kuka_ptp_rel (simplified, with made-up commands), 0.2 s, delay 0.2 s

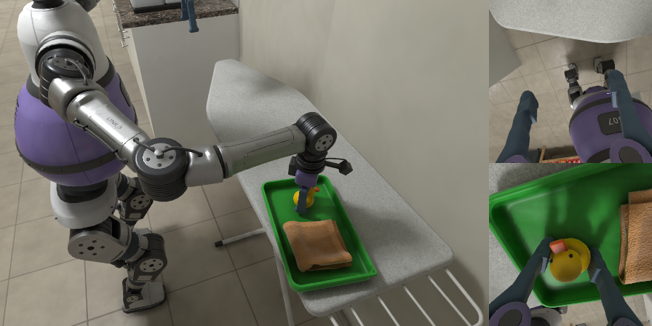R joints 67 64 -63 68 -101 91 -138, 524 -555 907, 1 0 -100, -64 -77 -1, 46. L joints 111 29 -85 102 -68 100 -104, 421 100 1132, 0 0 -100, 0 -100 0, 100. Torso joints 230. Camera 176 -1045 1563, 26 69 -68, 93 -36 0

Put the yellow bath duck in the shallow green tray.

R: PTP_REL {A1 -0.04, A2 0.04, A3 0.00, A4 0.15, A5 0.01, A6 -0.02, A7 0.11}
R: GRIP(68.0)
